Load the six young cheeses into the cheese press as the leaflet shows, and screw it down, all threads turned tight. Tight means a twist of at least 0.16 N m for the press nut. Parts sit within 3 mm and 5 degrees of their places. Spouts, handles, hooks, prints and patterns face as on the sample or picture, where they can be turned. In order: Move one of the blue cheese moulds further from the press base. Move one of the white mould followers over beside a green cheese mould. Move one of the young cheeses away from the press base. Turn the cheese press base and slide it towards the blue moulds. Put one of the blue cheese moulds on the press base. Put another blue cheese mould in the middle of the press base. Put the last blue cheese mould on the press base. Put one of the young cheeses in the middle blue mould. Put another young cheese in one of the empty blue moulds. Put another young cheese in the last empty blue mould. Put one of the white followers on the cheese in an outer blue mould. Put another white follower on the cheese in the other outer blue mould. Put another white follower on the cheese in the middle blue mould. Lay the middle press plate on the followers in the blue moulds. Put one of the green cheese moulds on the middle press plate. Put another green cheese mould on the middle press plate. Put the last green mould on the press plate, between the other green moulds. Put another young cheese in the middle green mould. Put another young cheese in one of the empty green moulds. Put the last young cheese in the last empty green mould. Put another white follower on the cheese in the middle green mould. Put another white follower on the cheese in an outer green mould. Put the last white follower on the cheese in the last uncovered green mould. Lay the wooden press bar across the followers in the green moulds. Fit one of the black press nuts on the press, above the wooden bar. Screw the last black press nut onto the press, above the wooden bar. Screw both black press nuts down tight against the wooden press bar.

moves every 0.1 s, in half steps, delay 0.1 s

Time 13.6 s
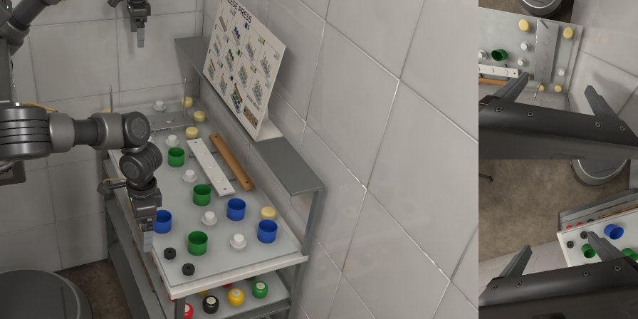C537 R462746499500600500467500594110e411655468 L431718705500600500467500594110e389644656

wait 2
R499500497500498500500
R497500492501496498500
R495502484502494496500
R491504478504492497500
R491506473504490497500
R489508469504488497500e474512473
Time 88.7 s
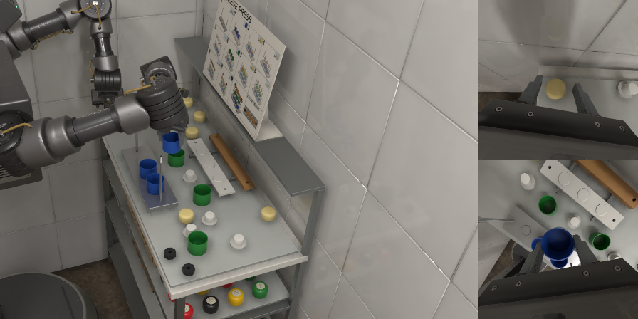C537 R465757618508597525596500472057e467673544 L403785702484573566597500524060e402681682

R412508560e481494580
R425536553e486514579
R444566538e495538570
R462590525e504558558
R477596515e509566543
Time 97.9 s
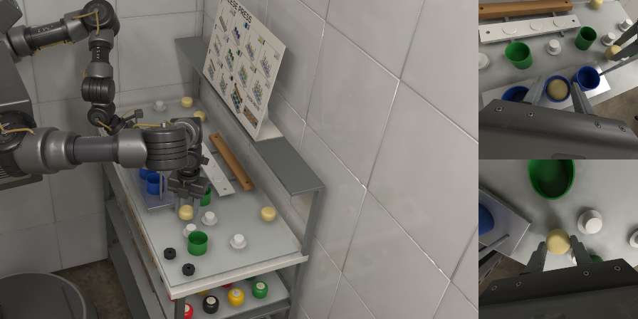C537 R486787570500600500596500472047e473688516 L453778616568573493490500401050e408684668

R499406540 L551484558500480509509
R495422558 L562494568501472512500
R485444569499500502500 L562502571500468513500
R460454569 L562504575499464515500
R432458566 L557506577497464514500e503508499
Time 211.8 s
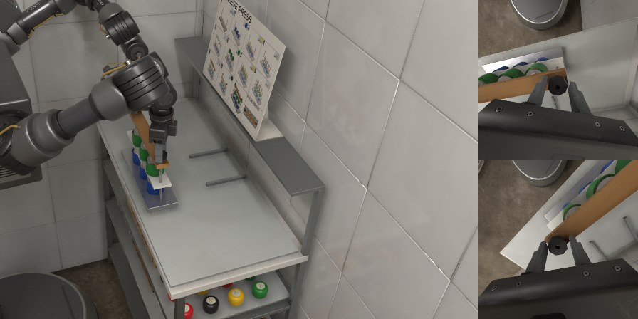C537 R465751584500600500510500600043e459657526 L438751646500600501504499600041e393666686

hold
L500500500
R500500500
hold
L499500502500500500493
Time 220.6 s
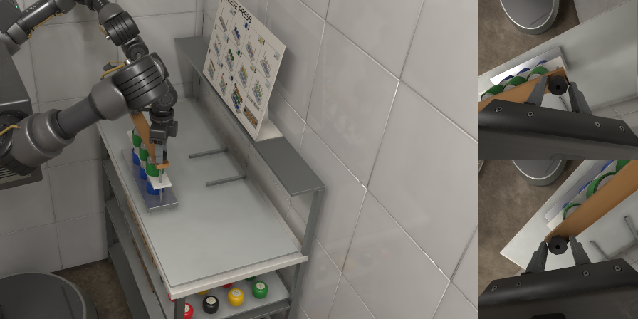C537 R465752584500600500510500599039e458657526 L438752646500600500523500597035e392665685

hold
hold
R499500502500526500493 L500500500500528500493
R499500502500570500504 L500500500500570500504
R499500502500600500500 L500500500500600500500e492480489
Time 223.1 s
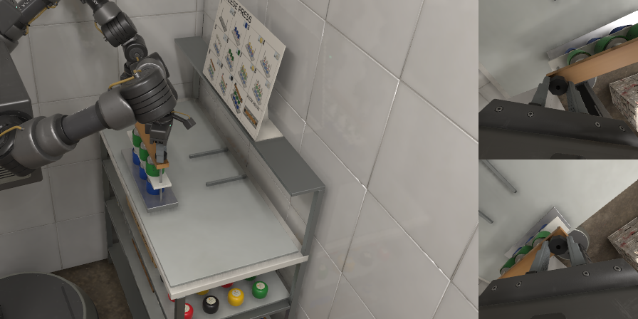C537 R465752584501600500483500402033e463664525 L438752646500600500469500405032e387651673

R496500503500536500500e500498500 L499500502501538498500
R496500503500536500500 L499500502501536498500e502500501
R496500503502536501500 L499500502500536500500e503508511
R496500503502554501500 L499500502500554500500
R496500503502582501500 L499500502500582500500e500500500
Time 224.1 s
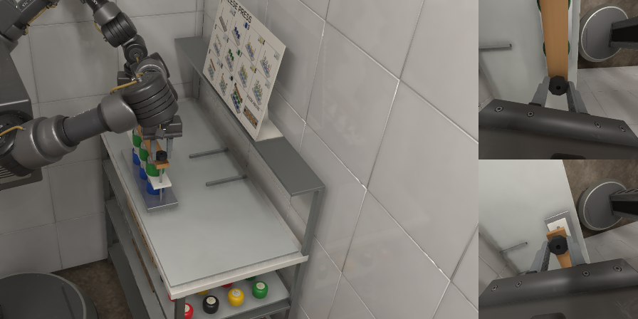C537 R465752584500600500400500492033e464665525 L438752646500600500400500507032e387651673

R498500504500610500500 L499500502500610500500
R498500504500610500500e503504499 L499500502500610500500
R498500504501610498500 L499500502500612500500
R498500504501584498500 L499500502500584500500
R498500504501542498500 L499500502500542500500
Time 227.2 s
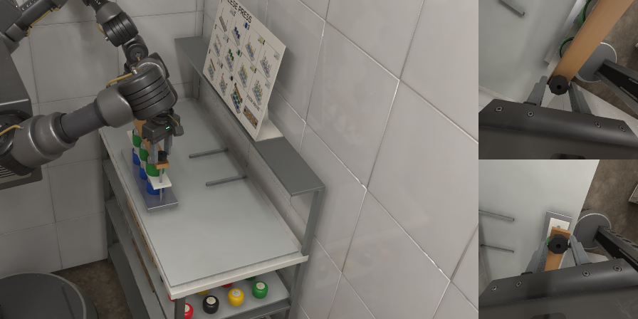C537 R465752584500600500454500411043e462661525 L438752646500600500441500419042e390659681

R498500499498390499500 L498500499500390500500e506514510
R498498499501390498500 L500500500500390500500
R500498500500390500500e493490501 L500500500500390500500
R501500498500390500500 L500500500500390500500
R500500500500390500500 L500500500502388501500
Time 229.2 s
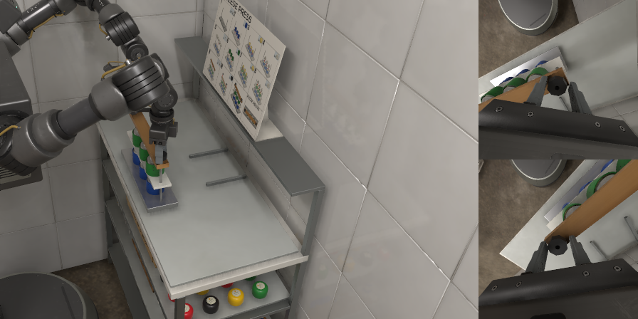C537 R465752584500600500510500600043e459657526 L438752646500600501525499597042e393666686

hold
hold
L498500504500500500500
R499500502
L499500502500500500493
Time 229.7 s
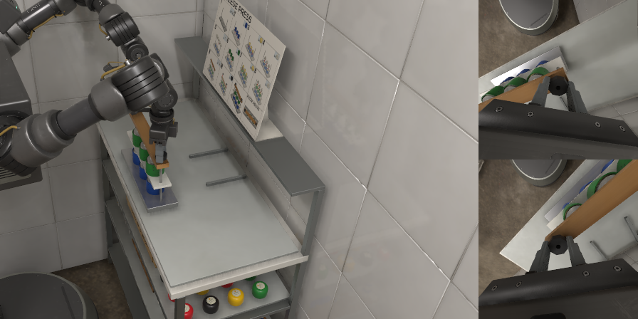C537 R465752584500600500510500600033e458657526 L438752646500600500525500597033e393666686

R499500502500510500493 L499500502500510500504
R499500502500548500504 L499500502500548500500e497486494
R499500502500586500500 L499500502500588500500
R499500502500606500500e504504500 L499500502500608500500
R499500502500610500500 L499500502500610500500
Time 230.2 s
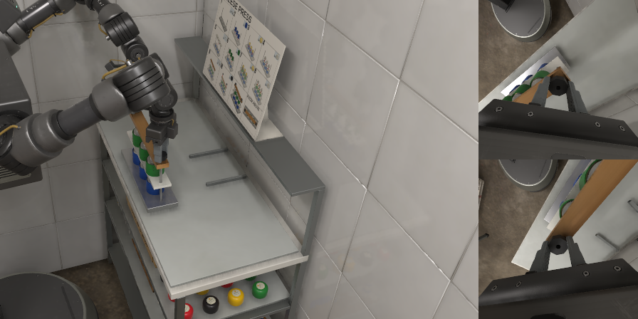C537 R465752584500600500548500587033e459658526 L438752646500600500562500579032e392664685

R499500502500610500500 L499500502500610500500
R499500502500610500500e503508499 L499500502500610500500e489478486
R499500502500610500500 L499500502500610500500
R499500502500610500500 L499500502500610500500
R499500502500612500500e505506498 L499500502500612500500
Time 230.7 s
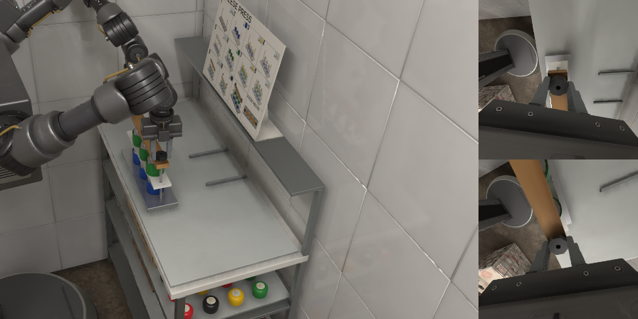C537 R465752584500600500600500509033e461660526 L438752646500600500600500493032e390659681

R499500502500610500500 L499500502500610500500
R497500501500610500500 L499500502500608500500e492478480
R497500501500610500500 L498500504500608500500
R497500501500610500500e505506498 L498500504500610500500
R497500501500610500500 L498500504501610498500
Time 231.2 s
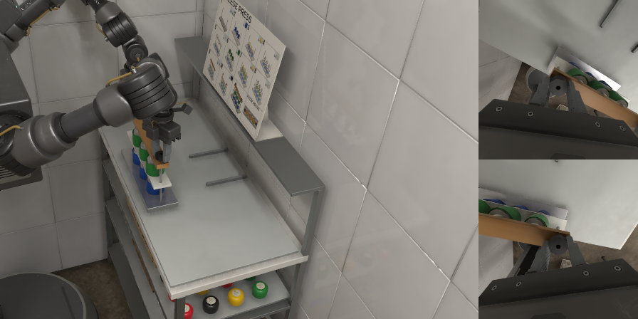C537 R465752584500600500562500422033e462662525 L438752646500600500549500413032e388654677

R497500501500610500500 L498500504501610498500
R497500501500610500500e504508497 L498500504502612501500
R497500501500610500500 L498500504500610500500e495492488
R496502503500612500500 L498500504501612498500
R496502503500612500500 L498500504501612498500e501502503
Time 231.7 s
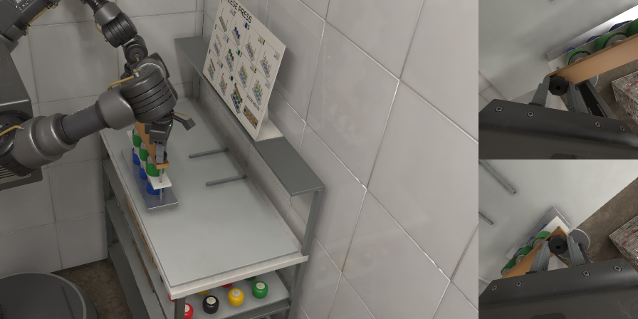C537 R465752584500600500470500405033e463664525 L438752646500600500455500411032e387651673

R496502503500610500500 L498500504500612500500
R496502503500610500500e504504497 L498500504500610500500e502502501
R496502503501610498500 L498500504501608498500
R498502504500612500500 L498500504501612498500e500502504
R498502504500612500500 L498500504501612498500
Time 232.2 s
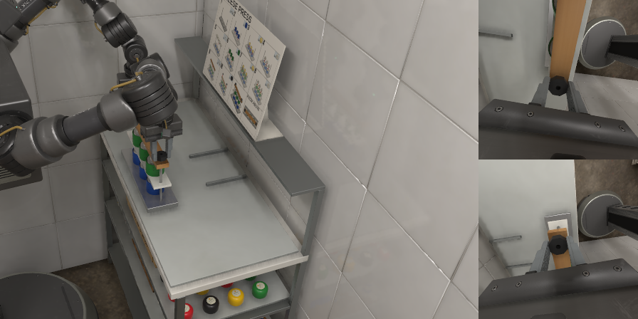C537 R465752584500600500404500472033e464666525 L438753646500600500401500488032e387651673

R498502504500610500500e494488499 L498500504500610500500
R498502504503610499500 L498500504501610498500
R498502504501610498500e496494498 L498500504501612498500
R499502502500600500500 L498500504500600500500
R499502502500564500500 L498500504500564500500
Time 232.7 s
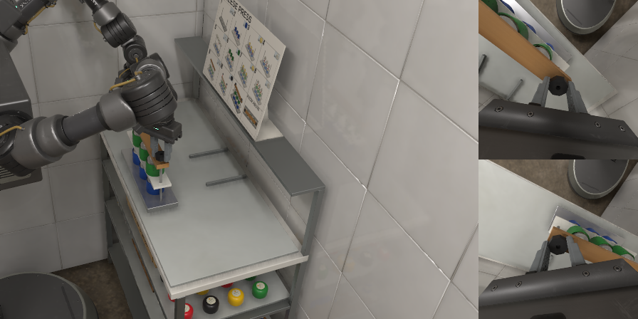C537 R465752584500600500423500563033e464665525 L438753646500600500434500575032e386648669

hold
R498500504500504500500
hold
R499500502
hold
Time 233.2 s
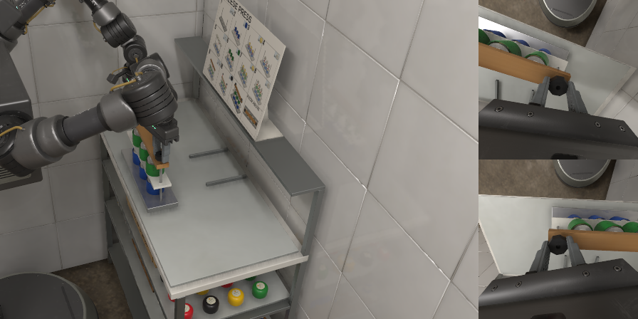C537 R465752584500600500436500577033e464665525 L438753646500600500450500586032e386648669

hold
hold
hold
R499500502500500500510 L498500504500500500510
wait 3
R500500500500480500500 L501498498500480500500
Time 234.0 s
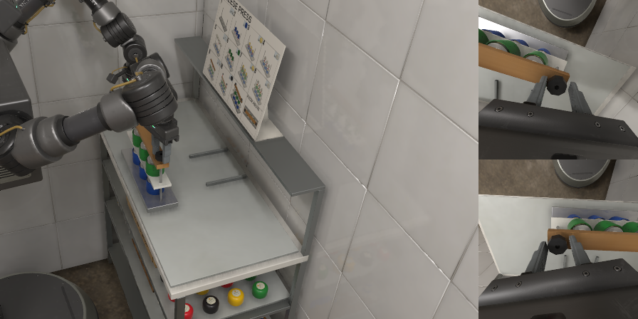C537 R465752584500600500436500577043e464665525 L437753646500600500450500587042e386648669

R500500500500438500500 L501498498500438500500
R500500500500404500500 L501500498500404500500e509522530
R499500502500392500500 L499502502500392500500
R499500502500390500500e493488501 L499502502500390500500
R498500499500390500500 L500500500500390500500
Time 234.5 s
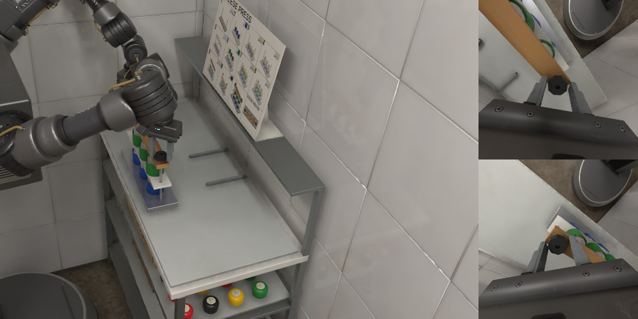C537 R465752584500600500401500512043e463664525 L438753646500600500404500528042e387652675

R499500497500388500500 L499498497500390500500
R498500499500390500500e495492502 L500498500500390500500
R500500500500390500500 L502500501500390500500
R499500502500392500500 L500502500500390500500
R499498502500390500500e494490503 L498500499500390500500
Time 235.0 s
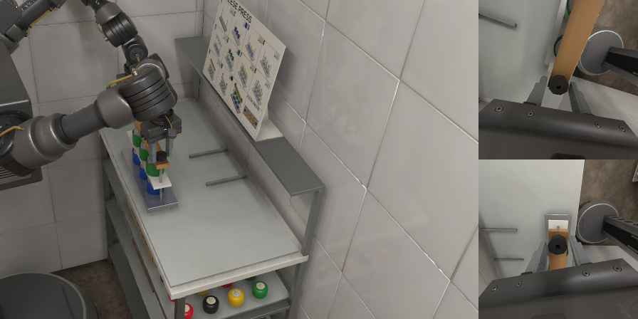C537 R464752584500600500435500424043e462663525 L438753646500600500423500436042e389657680

R500498500500388500500 L500500500500390500500
R500500500500390500500 L500500500500390500500
R500500500501390498500e495490502 L499500502500390500500
R500500500501390498500 L500500500500390500500
R500500500500390500500 L500500500500390500500e504510505
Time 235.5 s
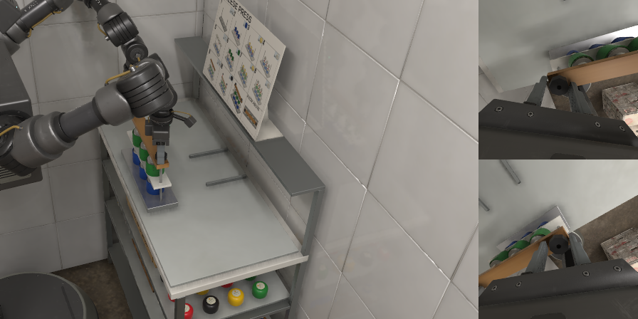C537 R465752584501600500527500404043e461660526 L438752646500600500511500401042e391663684

R500500500500390500500 L498500499500390500500
R500498500500390500500e494490503 L498500499500390500500
R500500500500390500500 L500500500500390500500
R500500500498390499500 L500500500499390502500e506514505
R500500500500408500500 L500500500500408500500e500502500
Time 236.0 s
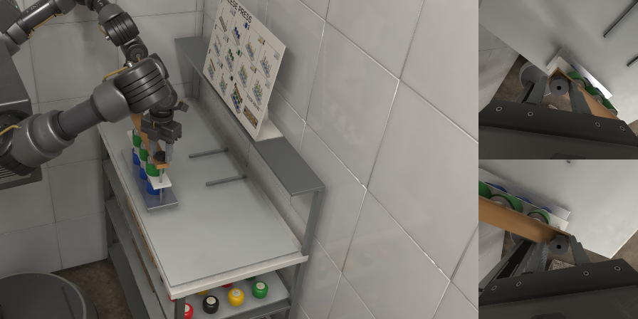C537 R465752584500600500595500470043e459658527 L438752646500600500589500454042e393666686

R500498500500450500500 L500500500500452500500
L498500499500486500500
R498500499
R500502500500502500484 L499500502500500500484
hold
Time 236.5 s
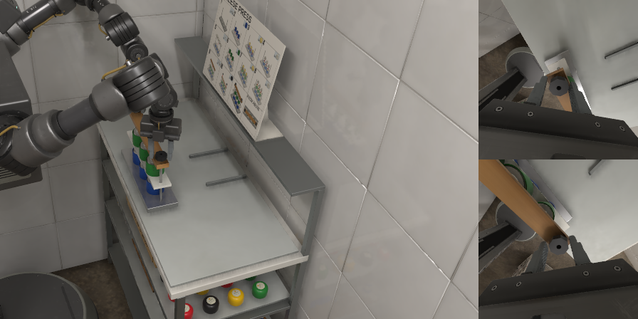C537 R465752584500600500600500491043e459658527 L437753646500600500597500475042e392666686

R500500500
hold
hold
R498498499500500500493
R498498499500500500504 L498500499500518500493
L498500499500558500504
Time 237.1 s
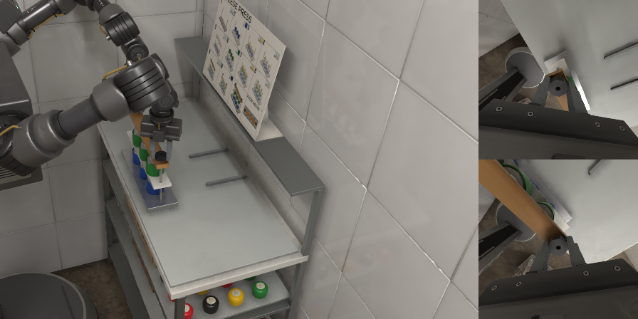C537 R465753584500600500600500491033e459658527 L438753646500600500597500474032e392666686

R498498499500518500500 L498500499502590501500
R498498499500556500500e500500500 L497500501502604501500e494478486
R498498499500588500500 L496500500500606500500
R497498501500600500500 L496500500500606500500
R497498501500604500500 L495500502502606501500
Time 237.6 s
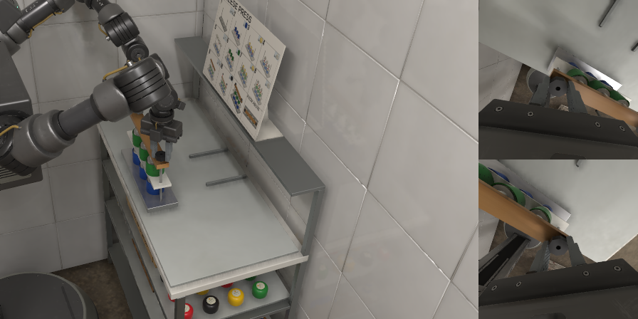C537 R465753584500600500587500450033e460659526 L438753646500600500548500412032e391662683

R497500501500602500500e504504497 L495500502502604501500e492478485
R496500500500602500500 L495500502500604500500
R496500500500604500500 L495500502500606500500
R496500500500602500500 L495500504502606501500
R495500502500602500500e504506497 L495500504500606500500e492478480
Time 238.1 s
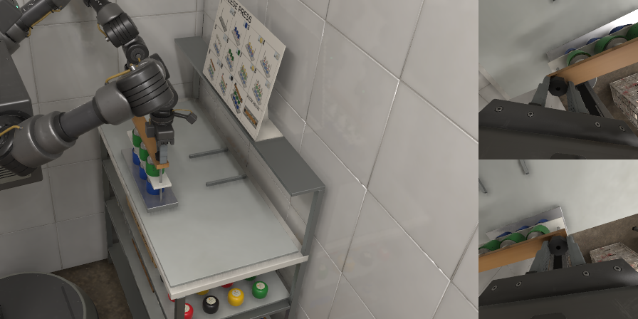C537 R465753584500600500513500401033e461661526 L438753645500600500459500409032e390657680

R495500502500602500500 L495500504500606500500
R496500503500602500500 L495500504501604498500
R496500503500604500500e504506497 L496500507501606498500
R496500503500604500500 L496500507501606498500
R496500503500592500500 L496500507503594499500
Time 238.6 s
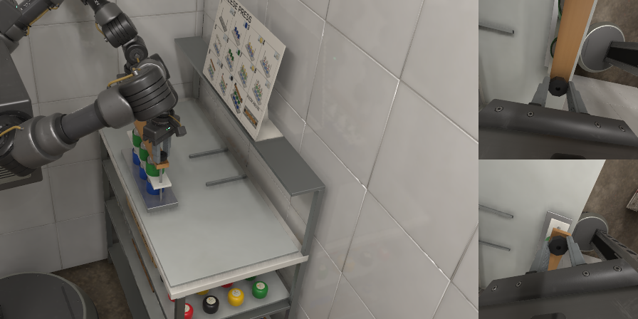C537 R465753584500600500430500429033e462662525 L438753645500600500402500479033e388653675

R495500504500568500500 L499500506503570499500
R495500504500554500500 L499500506503554499500
R497500505500546500500 L499500506501546498500e501502503
R497500505500544500500 L499500506501544498500
R497498505500544500500e498498499 L499500506500544500500
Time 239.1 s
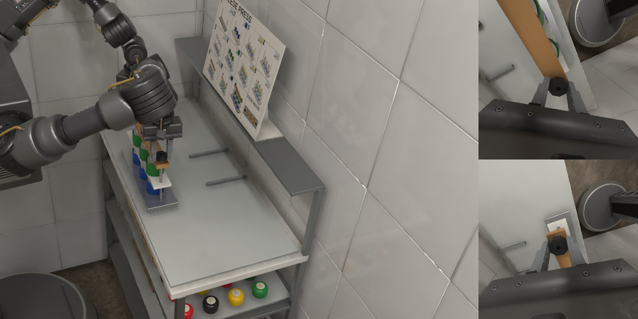C537 R465753583500600500403500477033e463664525 L438753645500600500406500534032e387652674

R497498505500536500500 L501500507500538500500
R497498505500520500500 L501500507501522498500
hold
hold
R498500504 L498500504500500500500
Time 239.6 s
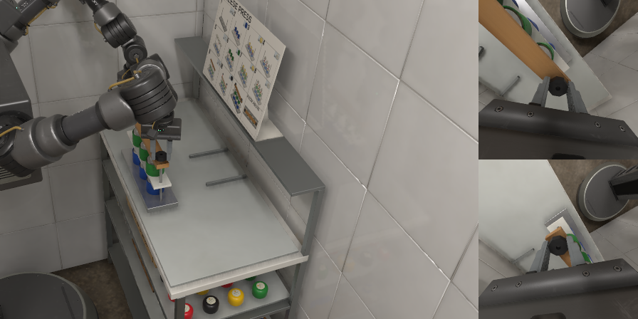C537 R465753583500600500400500496033e463664525 L437753645500600500415500553032e387651673

hold
hold
hold
R499500502 L499500502
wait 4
R499500502500500500511 L499500502500500500511
hold
hold
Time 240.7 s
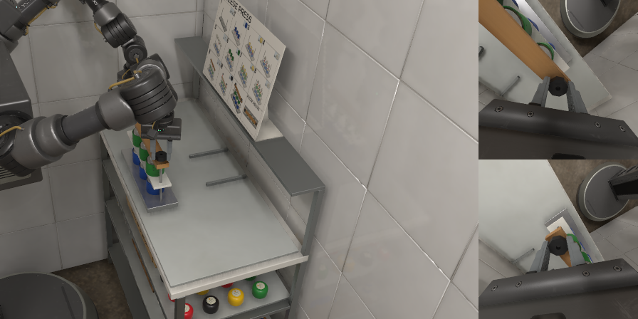C537 R465753583500600500400500496033e463664525 L437753645500600500415500553043e387651673

hold
hold
hold
R500494500 L500494500
R499484502 L501486503
R497468501501502498500 L500468504501502498500
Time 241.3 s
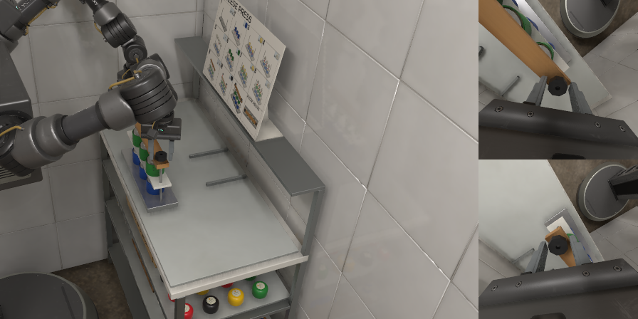C537 R465752584500600500400500496044e463663525 L437752646500600500415500553043e387651673

R496450498 L497450501
R494438490500500500500 L489436494
R490434479e468460474 L479434489
R487446464e459454461 L465446484
R480466451e465466450 L450468479
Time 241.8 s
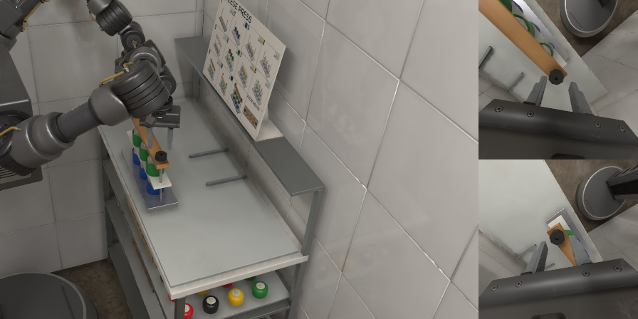C537 R463738581500600500400500497044e456655519 L435739645501600500415500553043e378642672

R478484443e476486442 L443484475
R478496443 L445494476
R483504455 L458502481
R491506475 L474506489
R497506489 L488508496
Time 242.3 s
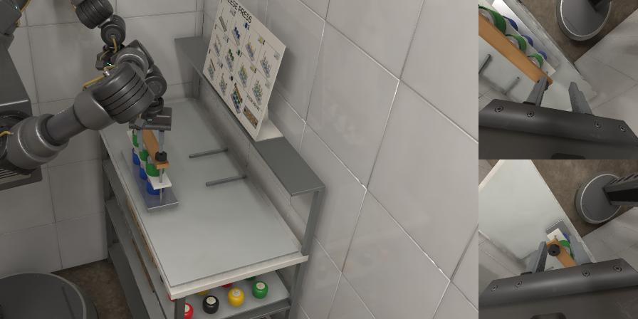C537 R458736568500600500400500497044e452654507 L422736639501600500415500553043e372639674

hold
hold
hold
hold
hold
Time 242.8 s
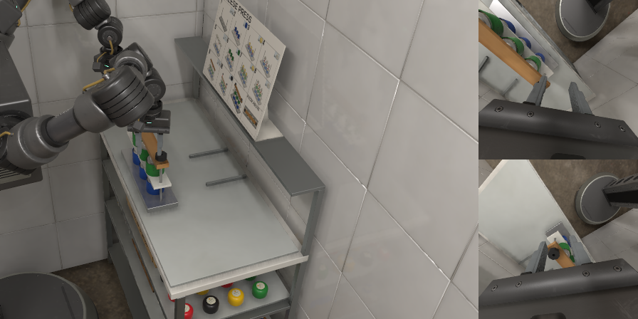C537 R458736568500600500400500497044e452654506 L422737639500600500415500553043e373639674

L500500500
L501500498
hold
hold
hold
hold
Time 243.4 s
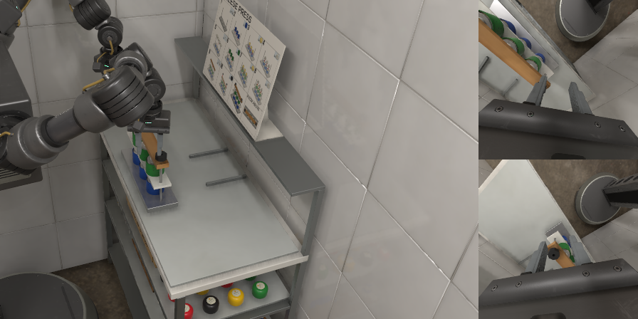C537 R458736568500600500400500497044e452654506 L422737639500600500415500553043e373639674

hold
hold
hold
hold
hold
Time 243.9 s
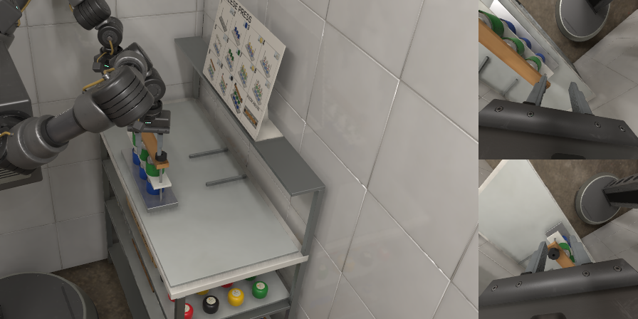C537 R458736568500600500400500497044e452654506 L422737639500600500415500553043e373639674

hold
hold
hold
hold
hold
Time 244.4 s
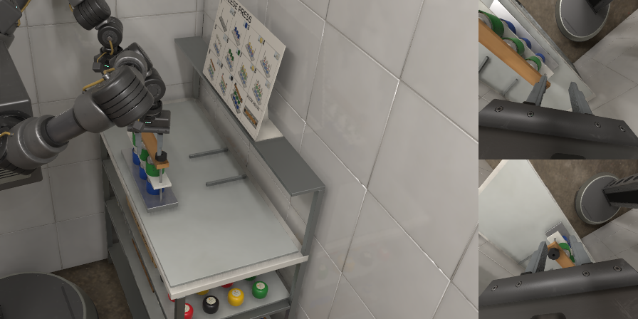C537 R458736568500600500400500497044e452654506 L422737639500600500415500553043e373639674

done
